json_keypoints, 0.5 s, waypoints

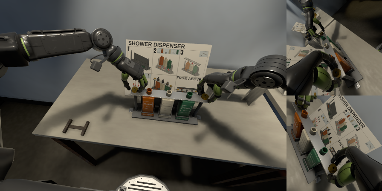R 456 -206 173, -1 -1 -100, 85 52 -2, 32, tips 15 24 124, 23 71 125, 6 70 125, -10 40 66, -22 39 60. L 463 92 175, 0 -1 -100, 5 100 -1, 33, tips 15 -23 125, 23 -71 125, 7 -71 125, -10 -40 66, -21 -39 59. Base. Head 7 50. Camera 99 8 570, 64 8 -77, 12 -99 0
{"right": {"points": [457.8, -204.9, 292.5, 434.2, -219.7, 172.9, 478.4, -192.5, 172.1], "thumb": [14.8, 23.5, 124.5], "index": [23.5, 70.5, 124.9], "middle": [5.9, 70.2, 125.3], "ring": [-9.8, 40.3, 66.2], "little": [-21.5, 38.9, 59.9]}, "left": {"points": [462.8, 92.7, 294.7, 464.1, 118.3, 174.6, 461.5, 65.6, 174.9], "thumb": [15.4, -23.2, 124.6], "index": [23.3, -70.6, 124.9], "middle": [6.6, -71.3, 125.0], "ring": [-9.9, -40.1, 66.0], "little": [-20.9, -39.4, 59.5]}, "base": [0.0, 0.0, 0.000], "head": [0.122, 0.873]}

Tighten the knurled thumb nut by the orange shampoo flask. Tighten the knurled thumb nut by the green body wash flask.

{"right": {"points": [458.1, -205.6, 293.3, 439.3, -220.7, 173.4, 475.7, -190.6, 173.2], "thumb": [14.8, 27.5, 124.5], "index": [23.5, 68.5, 124.9], "middle": [5.9, 66.2, 125.3], "ring": [-9.9, 40.6, 65.7], "little": [-21.3, 38.9, 60.0]}, "left": {"points": [462.9, 92.9, 294.6, 464.2, 118.5, 174.4, 461.6, 65.8, 174.8], "thumb": [15.2, -23.4, 124.6], "index": [23.3, -70.5, 124.9], "middle": [6.6, -71.4, 124.9], "ring": [-10.0, -39.9, 65.9], "little": [-21.3, -39.4, 58.9]}, "base": [-0.1, 0.0, 0.000]}
